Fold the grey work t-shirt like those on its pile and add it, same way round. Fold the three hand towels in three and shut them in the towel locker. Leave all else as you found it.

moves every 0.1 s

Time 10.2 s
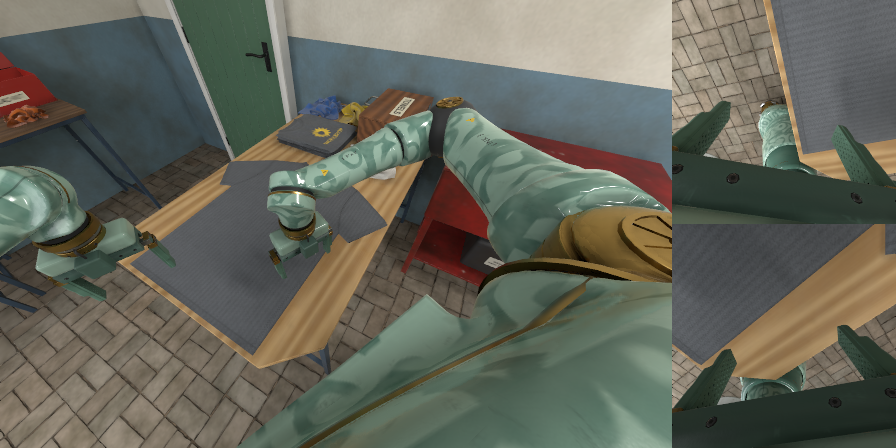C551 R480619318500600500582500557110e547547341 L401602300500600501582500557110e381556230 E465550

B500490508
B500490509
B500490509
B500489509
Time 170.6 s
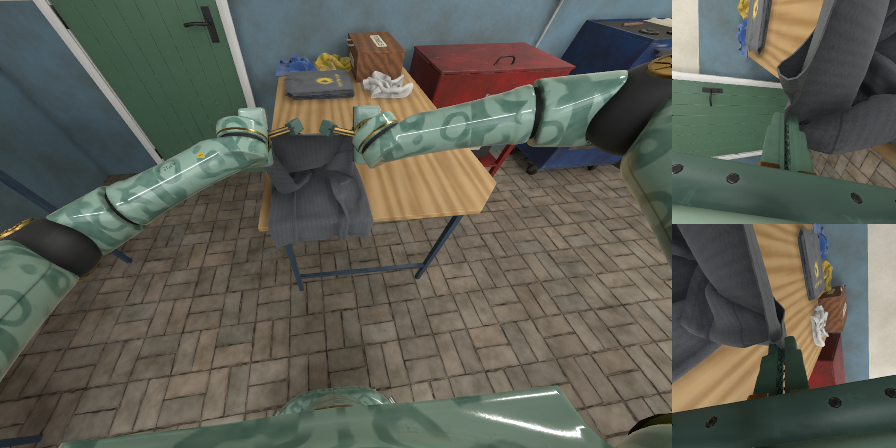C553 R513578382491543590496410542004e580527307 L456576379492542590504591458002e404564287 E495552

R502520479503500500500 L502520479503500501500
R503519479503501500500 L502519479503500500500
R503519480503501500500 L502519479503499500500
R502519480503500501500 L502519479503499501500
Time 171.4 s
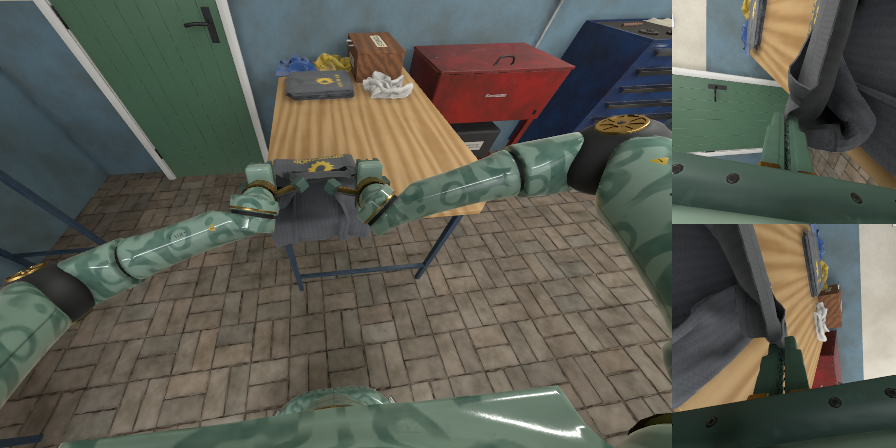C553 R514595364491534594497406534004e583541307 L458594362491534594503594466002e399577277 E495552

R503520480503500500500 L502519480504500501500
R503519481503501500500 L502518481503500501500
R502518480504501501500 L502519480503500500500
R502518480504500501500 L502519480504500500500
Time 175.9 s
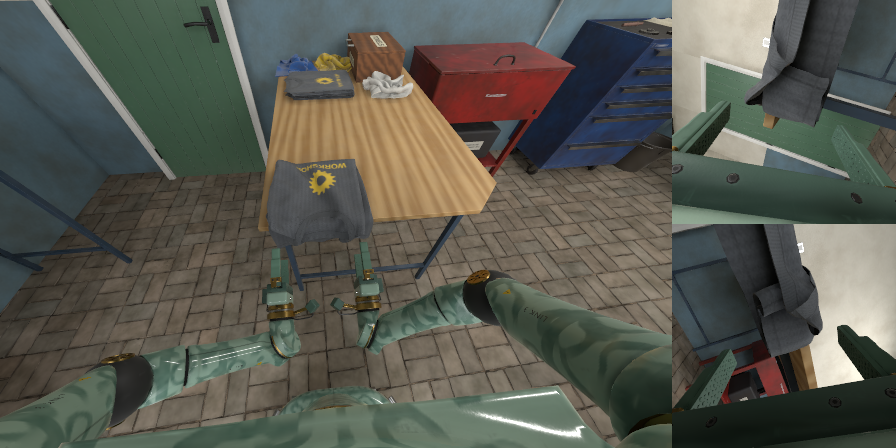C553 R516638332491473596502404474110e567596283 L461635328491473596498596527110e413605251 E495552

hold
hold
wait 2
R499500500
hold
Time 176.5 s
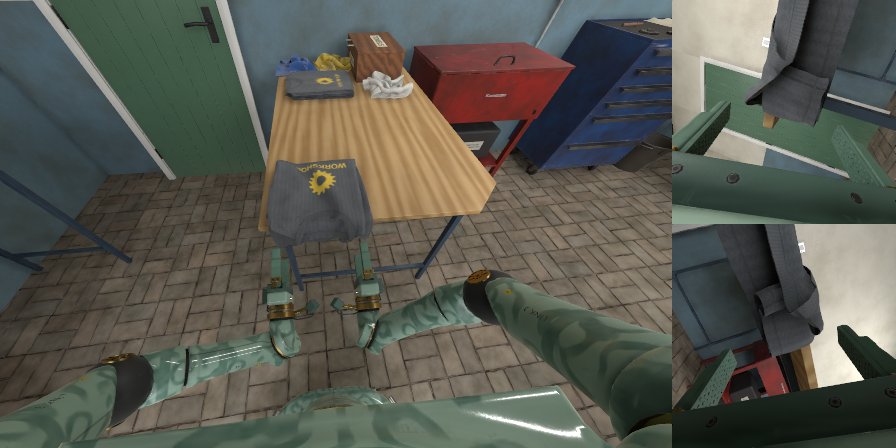C553 R516638333491474596502403474110e567596283 L461635328491474596498597526110e413605251 E495552

hold
L500500499
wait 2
R500502501506500501500 L501504501505500501500
R499504501511500502500 L501508501510500502500
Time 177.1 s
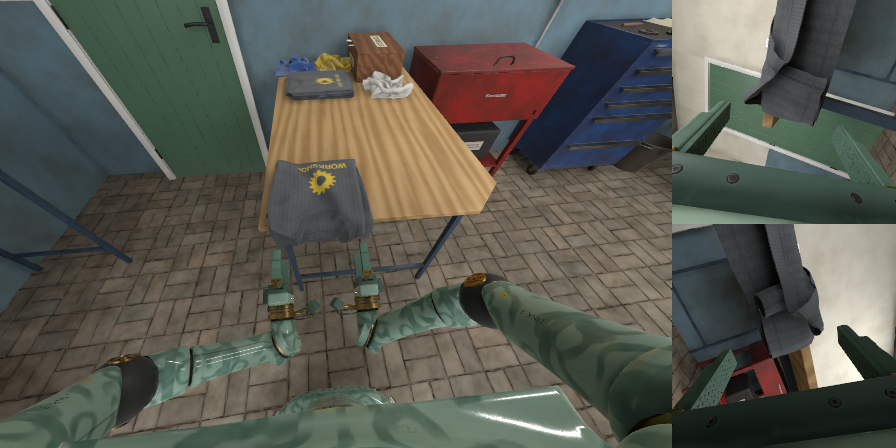C553 R516639333491469595503405469110e565597282 L461637328491469595497595531110e415606251 E495552

R499503500512501501500 L501507501513500502500
R499500501512501501500 L501503501512500501500
R499498505508500501500 L501499505508500501500
R499495510504500500500 L499496510504500500500
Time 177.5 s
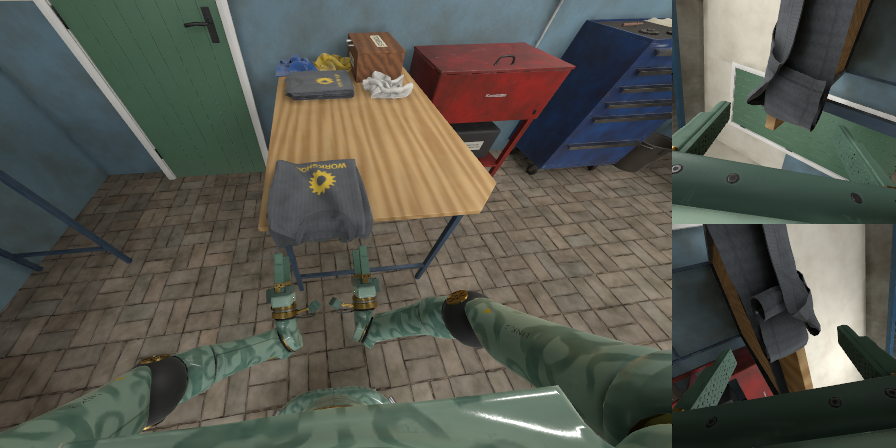C553 R515639334491455589504411455110e557602276 L461638330492455589496589544110e426608251 E495552

R499492515 L498492515502500500500
R499490519501500500500 L498490519501500500500
R498488520 L498488521501500500500
R498488521501500501500 L498488521501500500500
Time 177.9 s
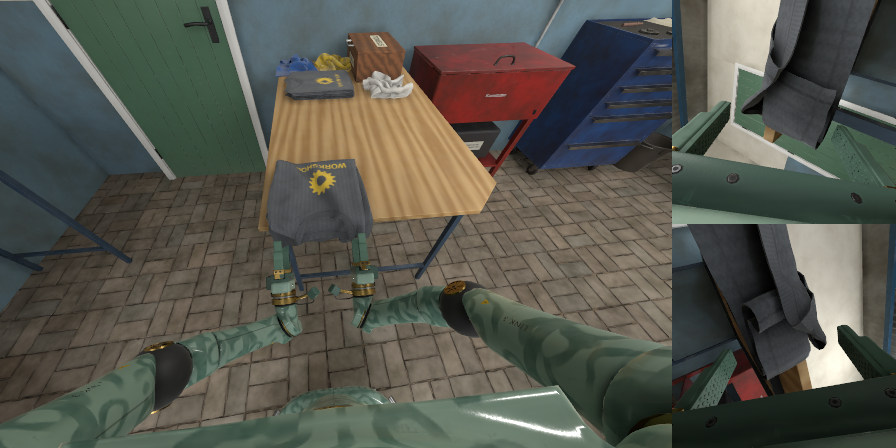C553 R514634343492454588504411454110e556599279 L461633338492453588496588546110e427607256 E495552

R498489521501500500500 L498488521
R497489521e493491512 L498489521
R497489521 L498489521
R498489520 L498490520
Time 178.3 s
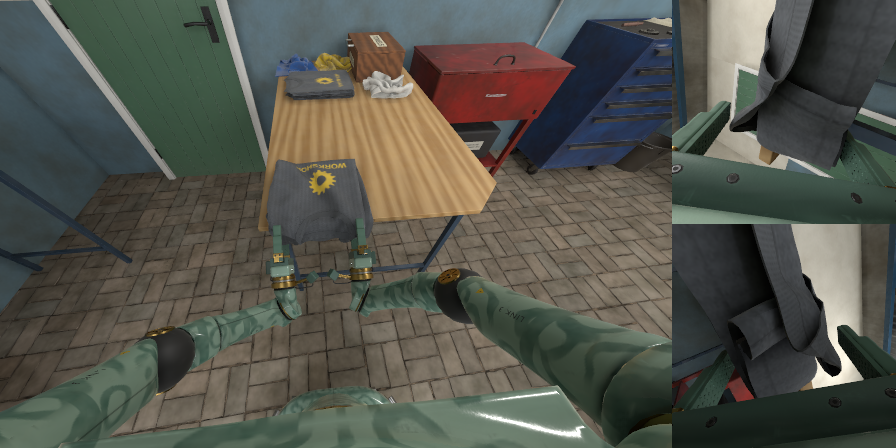C553 R513630352491453588504412453110e553596283 L460629347492453588496588547110e428604261 E495552

R499489516 L498490516e500492513
R499490511 L499490511e496493510
R499492504497500500500 L499491504497500500500
R500493498493500500500 L500493498494500499500
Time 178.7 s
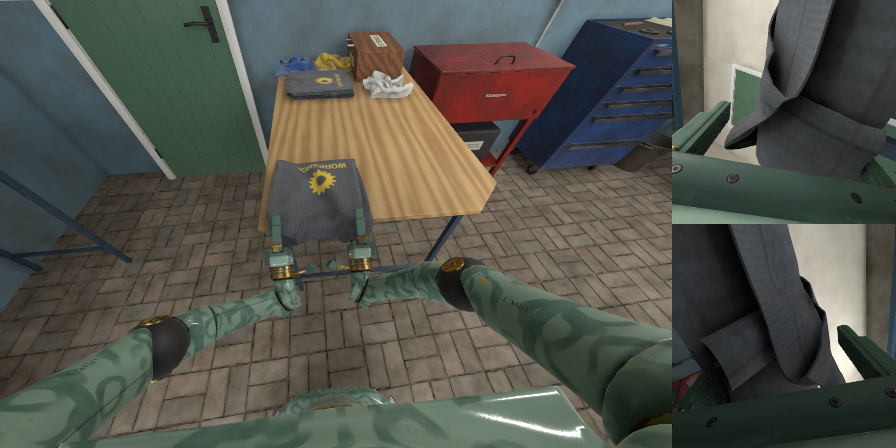C553 R513626355492456589504410456110e555592287 L459625350492456589496590544110e425601264 E495552

R501493493492499499500 L501494493492500499500
R501493490493499499500 L501494490492500499500
R501494489493500499500 L501494489493500499500
R501495488493500499497 L501495489493500499497
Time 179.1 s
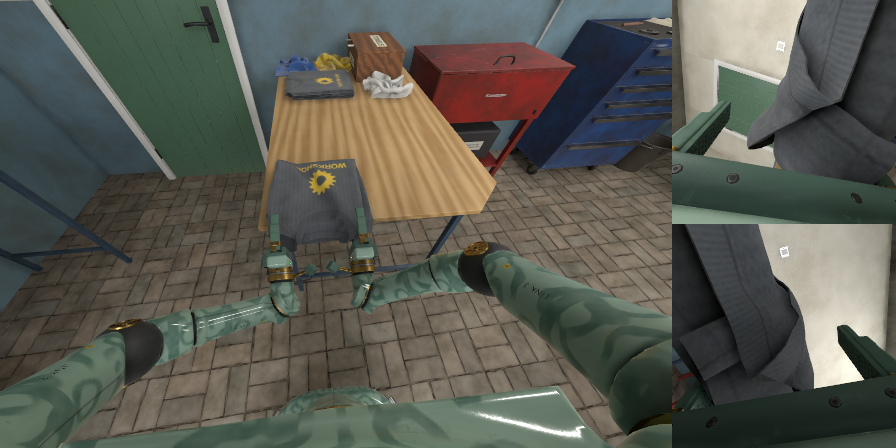C553 R514624352491467594503406467110e564587292 L460623347491467594497594533110e415600263 E495552

R501495489493500499500 L501496490492500500500
R501495490493500499495 L501496490492500500496
R500496491493500500500e510490506 L501496490493500499500
R501497490493500500497 L501496490493500499497
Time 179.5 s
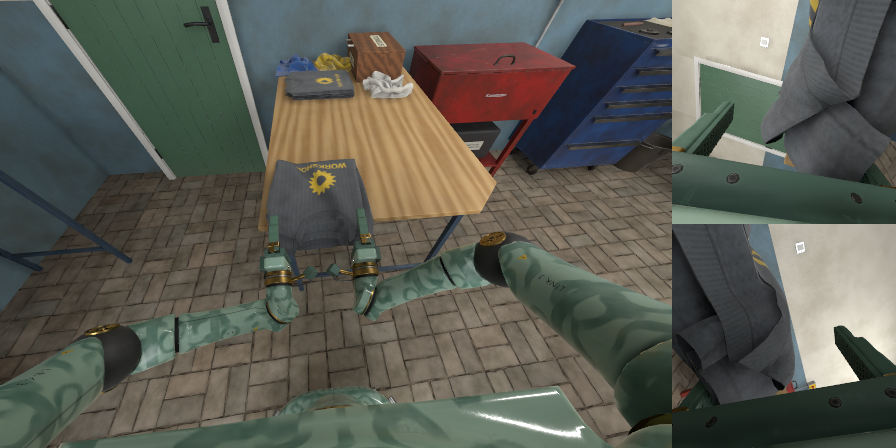C553 R514622347491478597502402478100e569583294 L460621342491478597498598522100e409598261 E495552

R501497490493500499500 L501497490493500499500
R501497490493500499500 L501497490493500499500
R500498494
R500499498499500500500 L500499498499500500500
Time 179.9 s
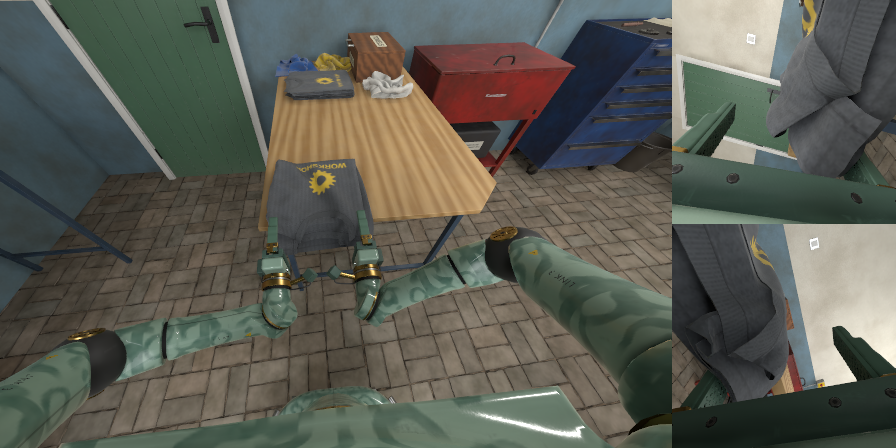C553 R514621344491486599501401486101e573581295 L460620339490486599499599514100e405597259 E495552

hold
hold
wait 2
R500496502496500500492 L500496502496500500492
R500492504492500499485 L500492504492500499485
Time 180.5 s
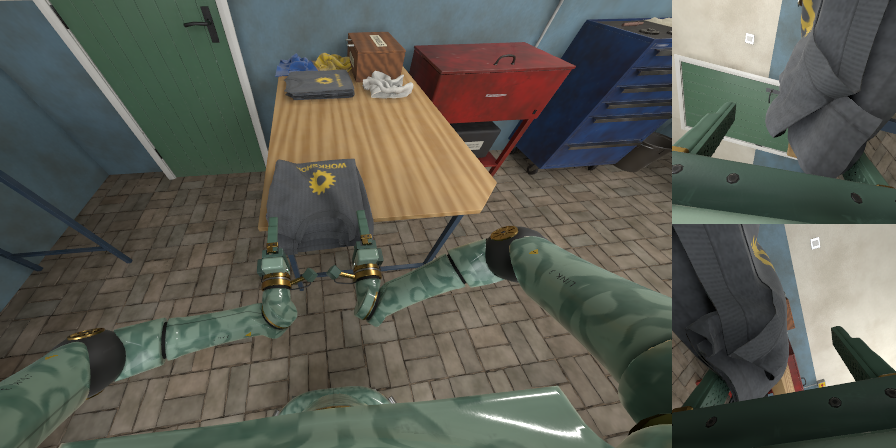C553 R514621345491488599501401488092e574580296 L460620339491488599499599512092e404597259 E495552

R499491505491499499500 L499491505491500499500
R499493504491499499487 L500493505491500499487
R500495504491500499500 L500495505491500499500
R500495504490500499488e503483508 L500496504490500499488e495492506
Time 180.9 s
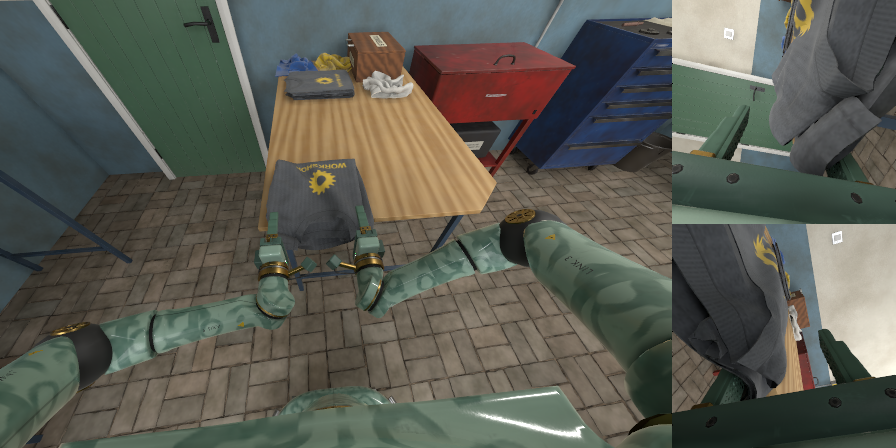C553 R514618347490502600500400502073e577573299 L460617342490502600500600498072e401594260 E495552

R499497504490500499500e502483508 L500497503490500499500
R499498503491500499500e502486506 L500498503491500499500
hold
L500499501
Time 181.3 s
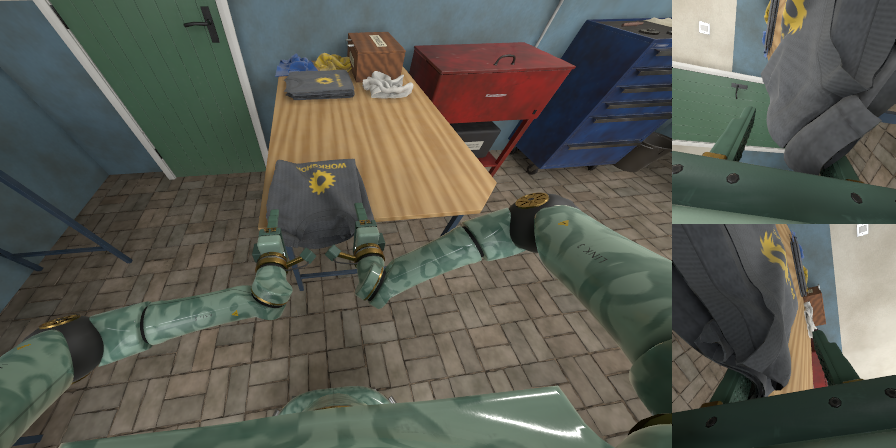C553 R514617348491513599499401513061e577568302 L460616343490514599501599486060e400592262 E495552

hold
hold
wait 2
R500502500498500500485 L500502499498500499485
R500505499496500499470 L500505499496500499470
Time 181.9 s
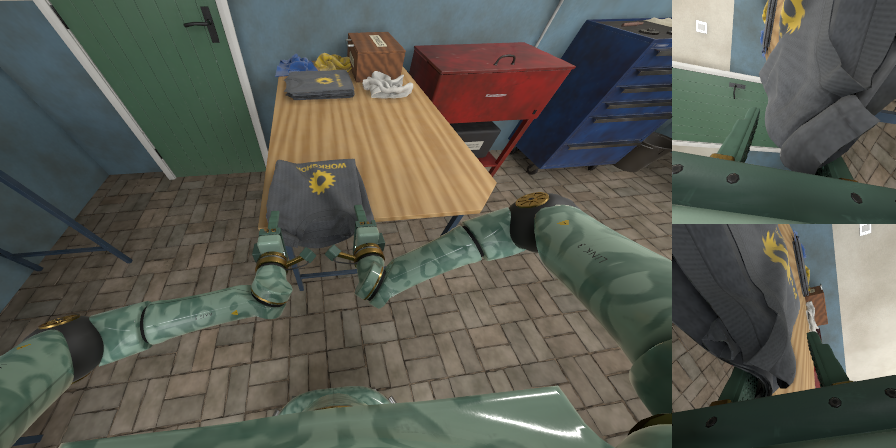C553 R514618348491515598499401515034e577568302 L460617343491516598502599485037e400592262 E495552

R500507499 L500507499
R500508498499500500490 L500508498499500500490
R500508498500500500490 L500508498500500500490
R501506498500500500490 L500506498500500500490
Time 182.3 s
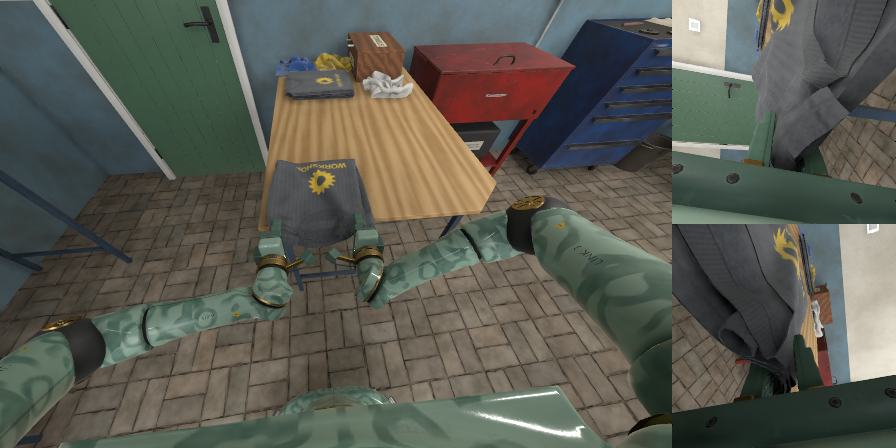C553 R514621348491517598498401517012e577569301 L460621343491517598502599483020e400593262 E495552

R501506499500500500490 L500505498
R500506499500500500494 L500505498500500500494
R500505498500500500494 L500505499500500500495
R500504499 L500504499
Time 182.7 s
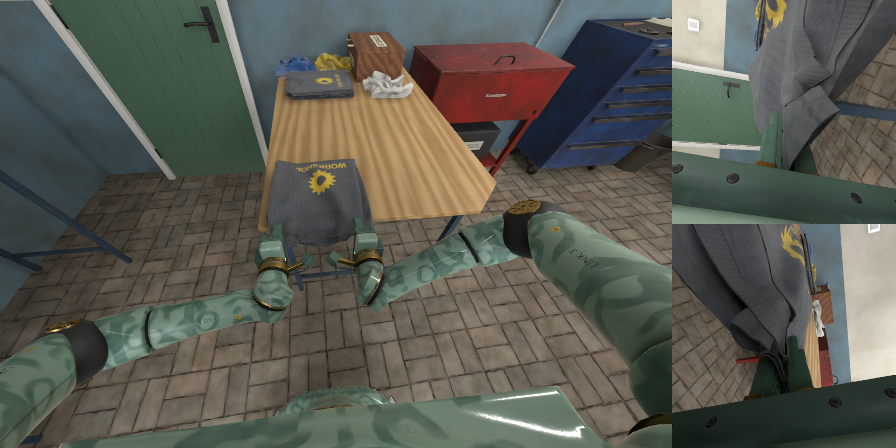C553 R514624347491517598498401517009e576571301 L460623342491517598502599483006e400593261 E495552

L501502499
R500501499
hold
L500500500
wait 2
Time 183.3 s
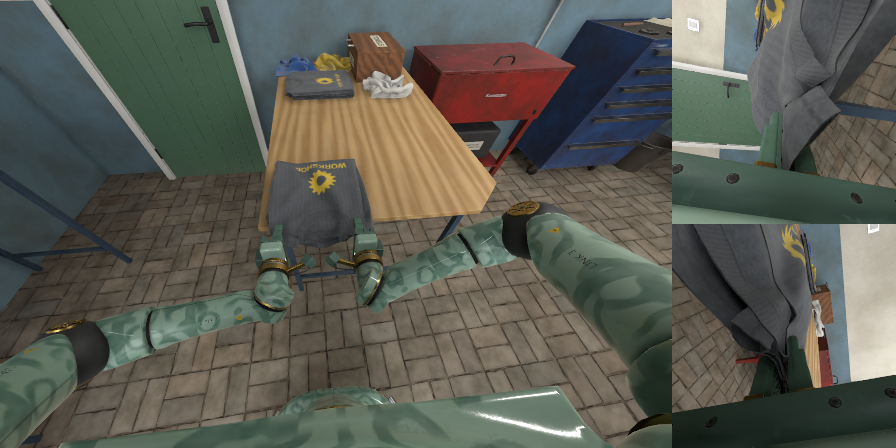C553 R514624347491517598498401516009e576571300 L460623342491517598502599483006e401594261 E495552

R500490502496500500500e503487505 L500490502497500500500
R500480503493500500500e507477508 L500479504494500500500
R499473505493500499500e509474508 L499473505493500499500
R499472506493499499500e509474508 L499473506493500499500
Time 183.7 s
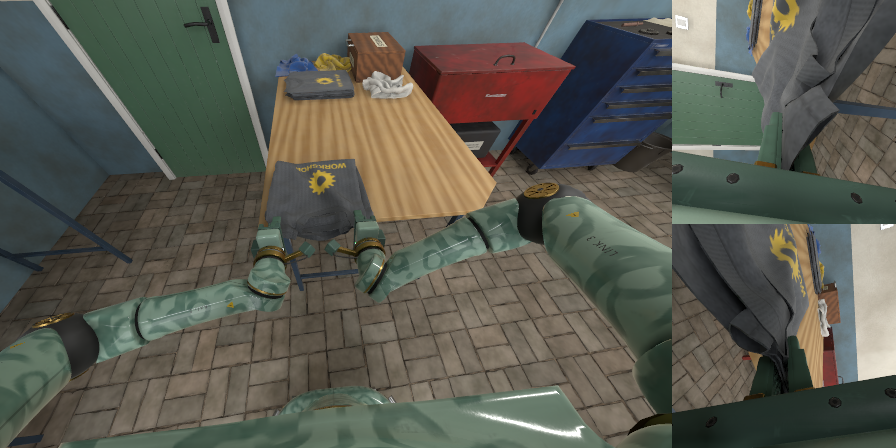C553 R514616349491525596497403525009e578564303 L460615344491525596503597475006e399591263 E495552

R499471509493499499500e509471507 L499471509492500499500
R499470510493500500500e507470506 L500471511492500499500
R498468512492500500500 L499469512493500499500
R498468513492500499500 L499468513492500499500e500485517
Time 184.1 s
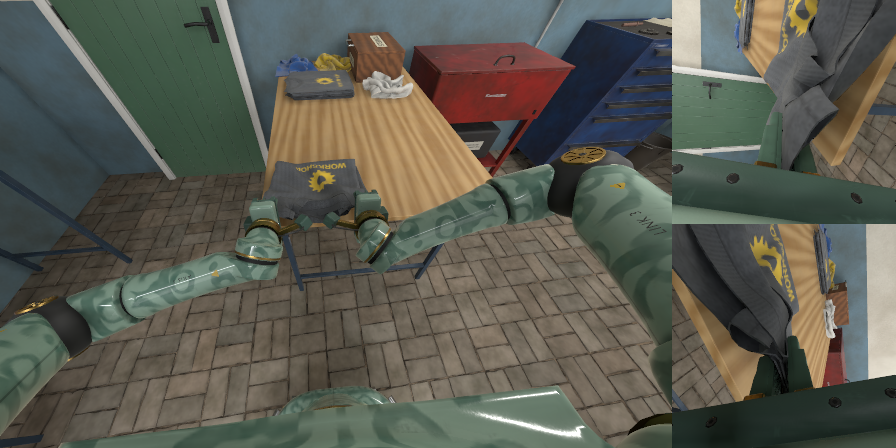C553 R513603354491536593497407536009e582551306 L459603349491536593504593464006e397586268 E495552

R498467514492500499500 L499467515492500499500e501483519
R498467514492500499500 L499467514492500500500e503484518
R499467512493500499500 L499468513493500500500e505485516
R499467511493500500500 L499468512493500499500e505484516
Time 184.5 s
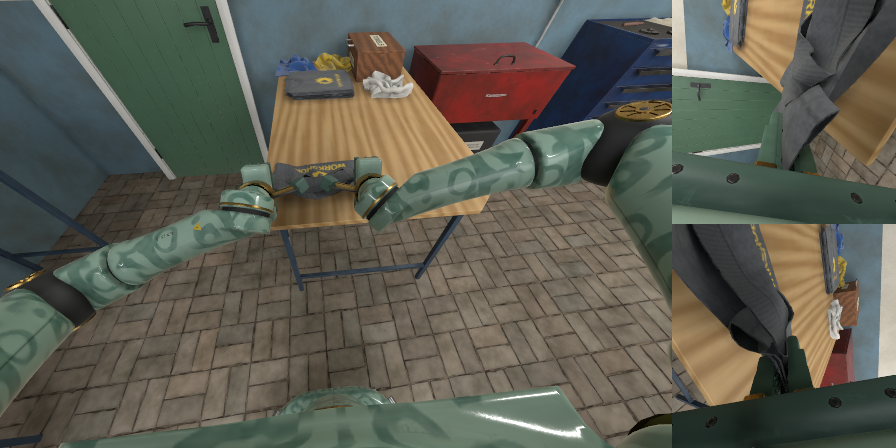C553 R513589360492546588495411546009e584538306 L459589355492546588504589454006e399579275 E495552

R498468511493500500500 L499468511493500499500e506483516
R499469511493500499500 L499468511493500499500
R499468511493500499500 L499468511493500499500
R499469510494500500500 L499470510493500499500
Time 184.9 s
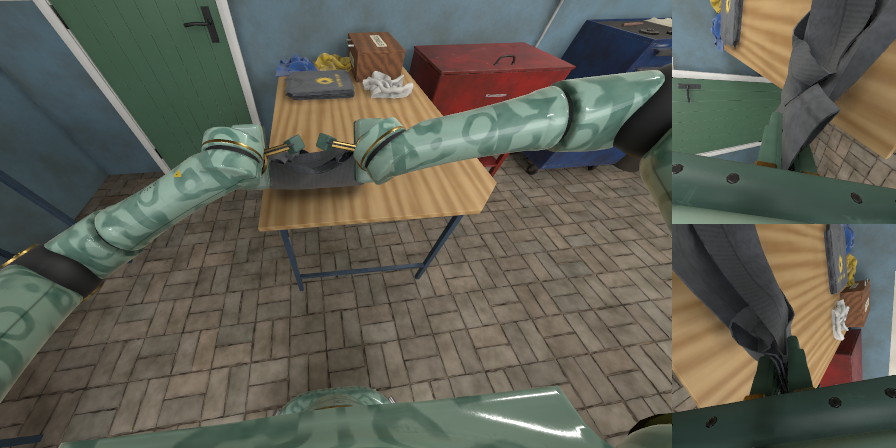C553 R512576365492555583495417555009e584526305 L459575360492555583505583445006e402571282 E495552

R499481506496500500500 L499482505
L500493501
R500499499
L500499500
hold
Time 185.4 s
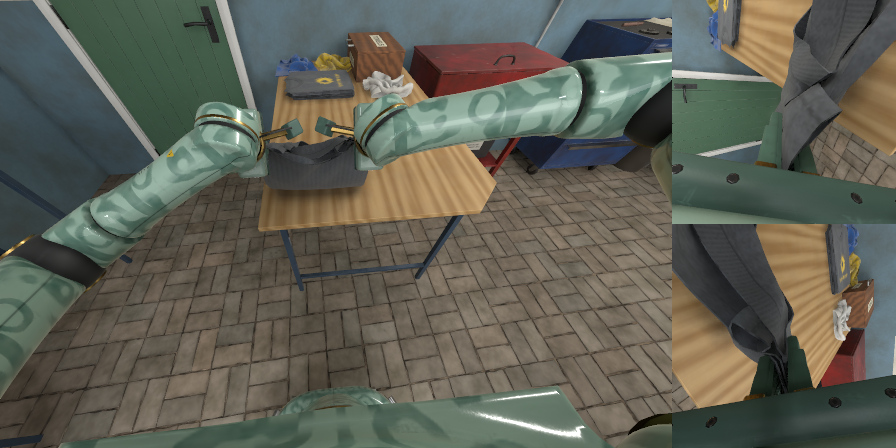C553 R512573366492557582495418557009e584523305 L458572361492557582506582443006e403569284 E495552

hold
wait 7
R500497499 L500498499
R500493499e502500499 L500493499e502496499
R500486499501500500500e503500497 L500486499e504491497
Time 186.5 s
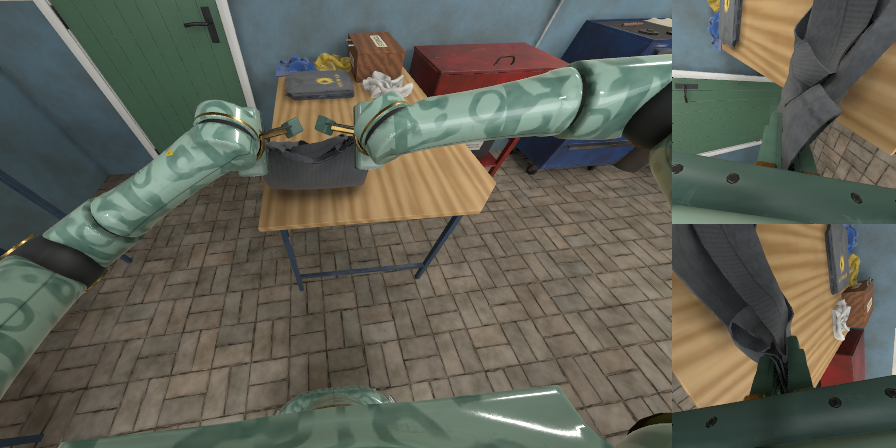C553 R512573366492557582495418557009e585524305 L458572361492557582506582443006e403569285 E495552

R500479499e503497495 L500480498e505485494
R500475498e502493494 L500476498e505481494
R500472499e502490494 L500472498e506479495
R500474499e501489494 L500474499e505480496
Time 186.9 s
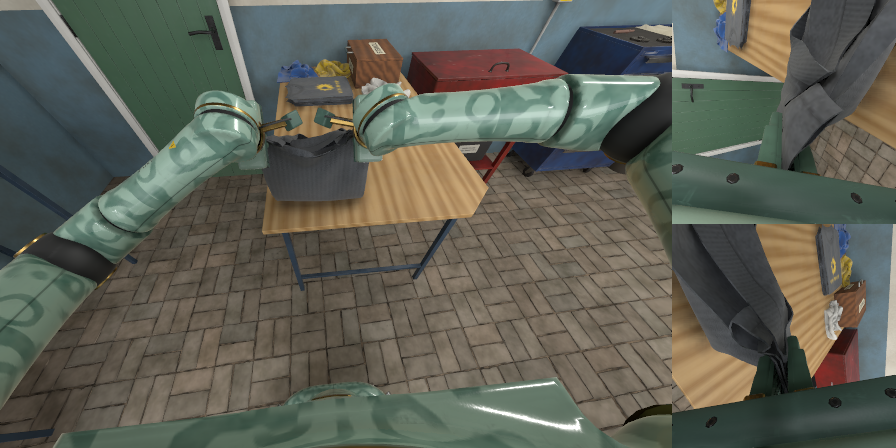C553 R512571370492557582495418557009e585531307 L458570365492557582506582443006e405571286 E495552

R500476500e501488495 L500476500e504480496
R500480500e500488495 L500480499e503481495
R500480499e500487495 L500480499e503480495
R500480499e500487495 L500480499e503480495
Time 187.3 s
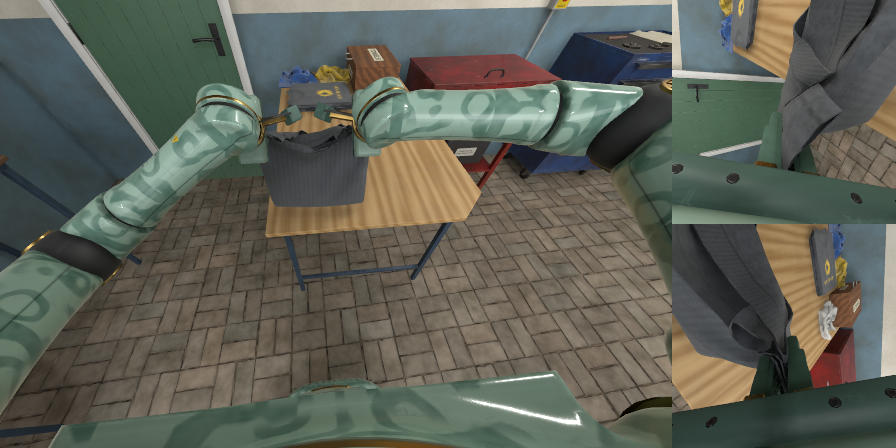C553 R512571373492557582494418557009e585534308 L458570368492557582506582443006e406571288 E495552

R500480499e500487495 L500480499e503481495
R500479500e499487495 L500480500e503480496
R500478500e500486495 L500479500e503480496
R500480499e500487496 L500480499e503481496
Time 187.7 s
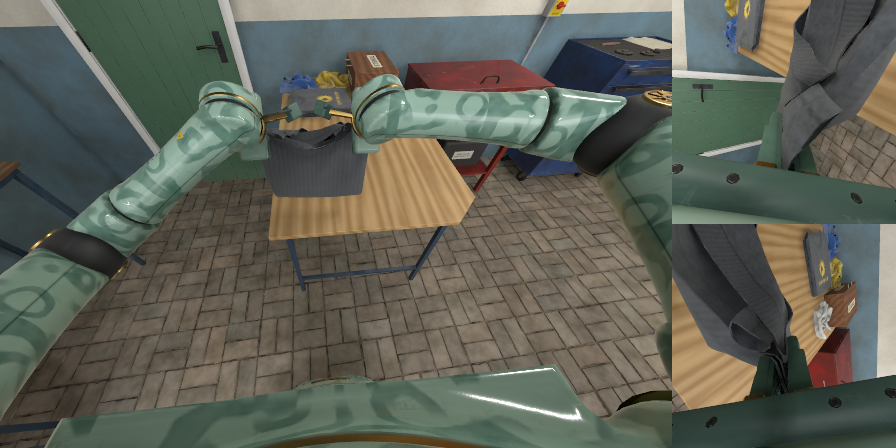C553 R511571376492557582494418557009e584537309 L457570371492557582506582443006e407571289 E495552

R500480499e499488496 L500481499e503482496
R500481500e499489496 L500481499e503482496
R500479500e499489496 L500480500e504481496
R500480499e499490496 L500480499e504481496
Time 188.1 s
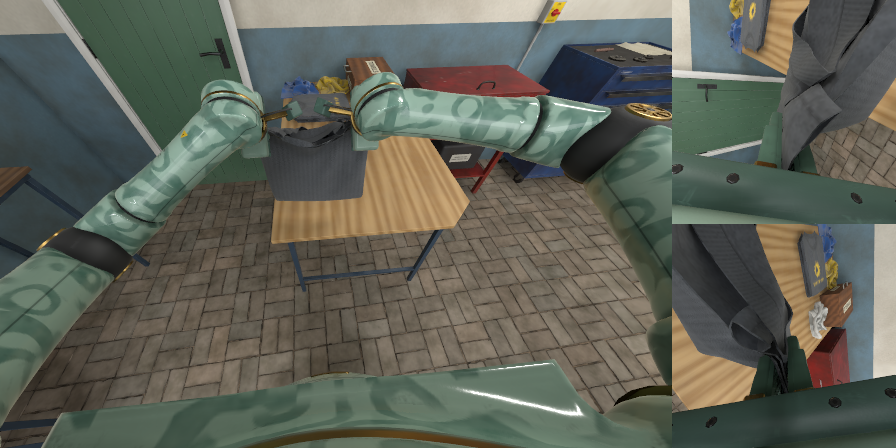C553 R511572379493557582494418557009e583541309 L457571374492557582506582443006e409572289 E495552

R500482499e499492496 L501482499e504483496
R500487500e498495496 L500487500e504486495
R500493500e499502497 L500493500e504493496
R500498500e499505498 Le503499498
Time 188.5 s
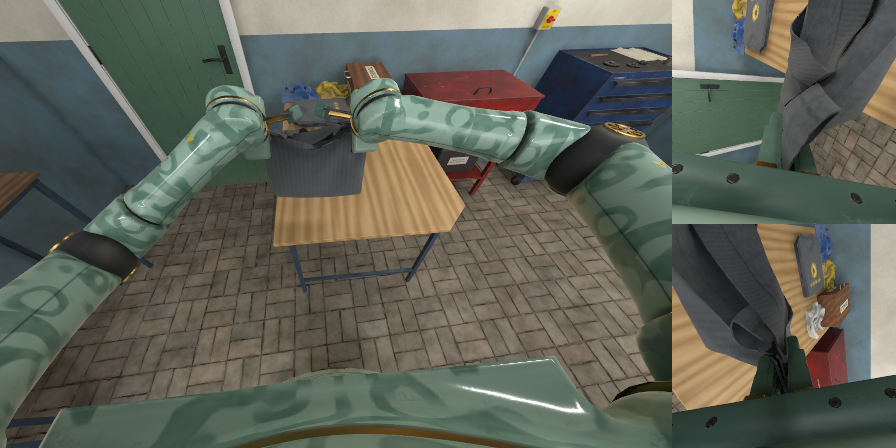C553 R511574380492557582494418557009e582545310 L457573375492557582506582443006e410573289 E495552

Re499504500 L500500499
L500499500
hold
hold
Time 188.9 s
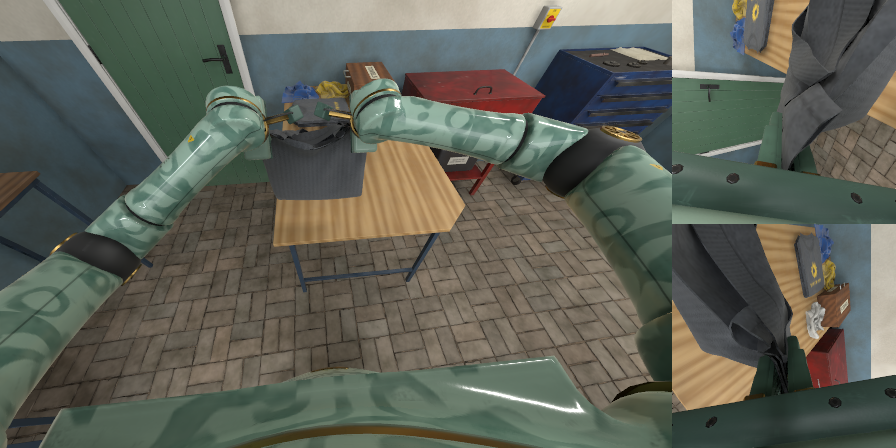C553 R511574380492557582494418557009e582546309 L457573375492557582506582443006e410573289 E495552

R500498499
hold
hold
hold
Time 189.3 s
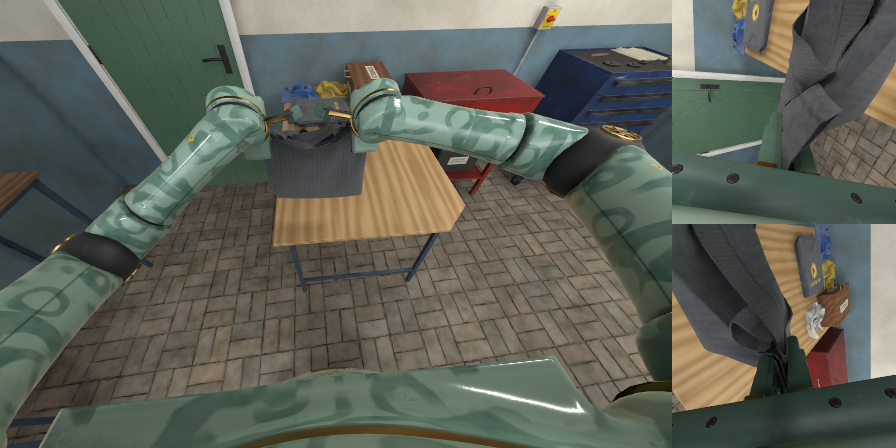C553 R511574380493557582494418557009e582546309 L457573375492557582506582443006e410573289 E495552

hold
hold
hold
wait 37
B500501499
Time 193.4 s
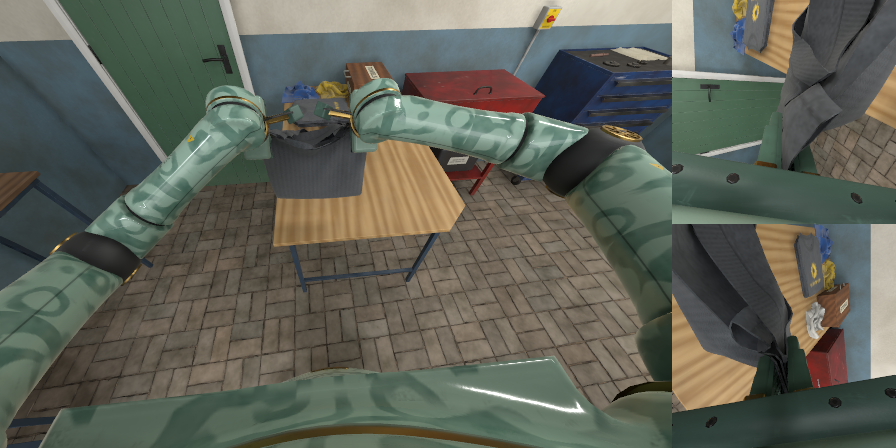C553 R511574380493557582494418557009e582546309 L457573375492557582506582443006e410573289 E495552

B502505496
B505513492
B508521486
B511528480
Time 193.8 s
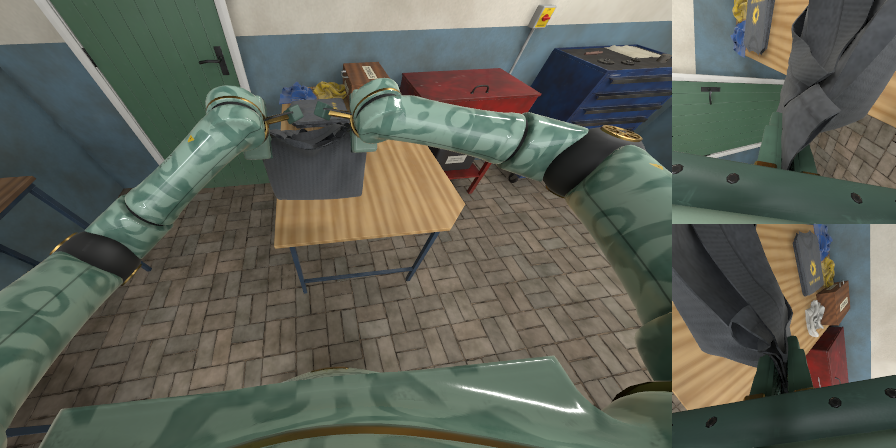C553 R511574380492557582494418557009e582546310 L457573375492557582505582443006e410573289 E495552

B514535475
B517543470
B520548466
B523554462
